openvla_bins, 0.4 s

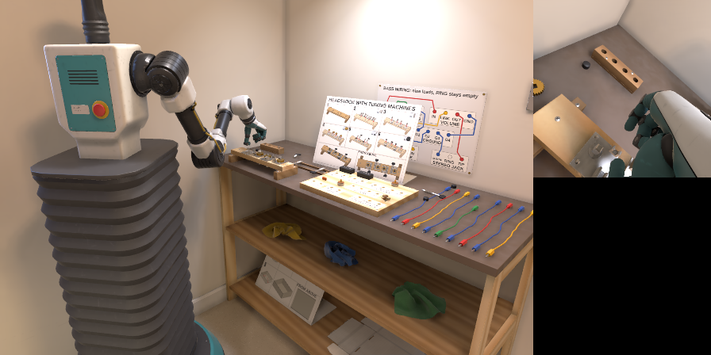R -62 -146 1627, -7 92 39, 60 -28 75, 22, tips 17 21 106, 17 73 108, 6 44 74, -10 40 66, -21 39 60. Base. Camera 510, -2 -94 -35

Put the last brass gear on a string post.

85 113 188 136 94 131 60 128 128 128 128 128 128 128 128 128 128 128 128 128 128 128 128 128 128
